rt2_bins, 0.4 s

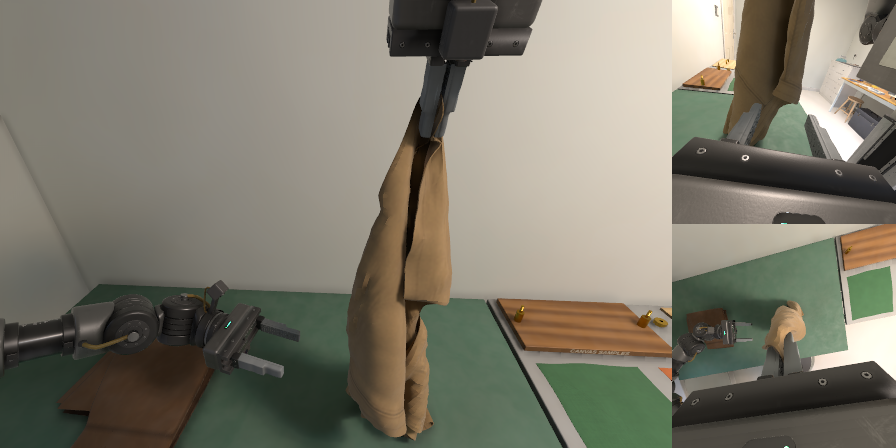R 489 -60 623, 31 1 -95, 5 -100 1, 3. L 484 132 243, -17 -98 -8, -98 18 -2, 62. Base. Head 6 29. Camera 141 10 684, 87 9 -48, 10 -99 0

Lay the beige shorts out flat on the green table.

0 128 128 128 128 128 128 252 140 110 129 137 125 83 126 128 128 128 128 128
